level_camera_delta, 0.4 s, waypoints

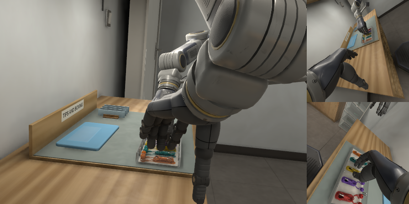R 57 268 781, 0 100 0, -19 0 -98, 17, tips 15 31 125, 24 62 125, 7 62 125, -10 40 65, -22 40 59. L 53 168 383, -6 98 19, 30 20 -93, 96, tips 15 12 123, 21 -106 124, 4 -106 125, -13 -107 122, -28 -104 102. Base. Camera 313, 2 21 98, 100 -8 0

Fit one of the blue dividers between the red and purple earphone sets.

R500488499t499500500i500500500r500500501l500500500 L500500500 B500500500
